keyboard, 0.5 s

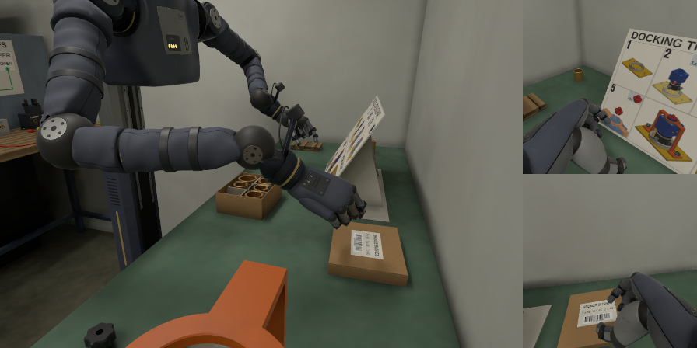R 157 273 555, 42 74 52, 77 0 -64, 22, tips 16 21 124, 15 73 125, 6 43 74, -10 41 65, -22 39 59. L 158 271 1101, 35 75 -56, -85 0 -53, 40, tips 15 -9 124, 15 -85 125, 6 -43 74, -10 -40 66, -21 -40 59. Base. Camera 385, 0 34 94, 100 1 0

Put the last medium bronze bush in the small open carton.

L> d84 f5 w85 q6
